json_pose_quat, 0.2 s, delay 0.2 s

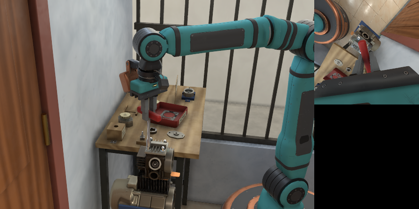R 611 173 225, -1 0 -100, 73 68 0, 18. Base. Camera 590 1138 712, 0 -91 -42, -100 -1 3
{"arm": {"position": [0.611, 0.173, 0.225], "rotation": [0.002, -0.398, -0.917, 0.001], "gripper": 0.018}, "base": [0.000, 0.000, 0.000]}

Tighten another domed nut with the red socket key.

{"arm": {"position": [0.611, 0.174, 0.225], "rotation": [0.002, 0.099, -0.995, 0.002], "gripper": 0.000}}
